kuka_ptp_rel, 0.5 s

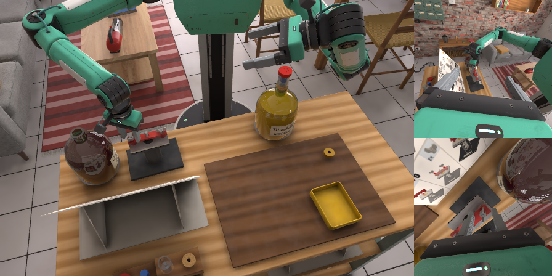R joints 86 56 -93 104 -94 84 67, 576 -314 171, 0 -1 -100, -33 -95 0, 42. L joints 69 25 -30 91 -65 87 -37, 587 62 516, -18 -92 -36, -98 20 -3, 110. Torso joints 697. Base. Camera 1185 -39 975, -59 -2 -81, 2 100 -4

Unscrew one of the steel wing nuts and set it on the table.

R: PTP_REL {A1 -0.24, A2 -0.07, A3 0.47, A4 -0.10, A5 -0.03, A6 0.29, A7 14.11}
R: GRIP(0.0)
L: PTP_REL {A1 0.06, A2 -0.01, A3 0.02, A4 -0.03, A5 0.02, A6 0.03, A7 0.04}
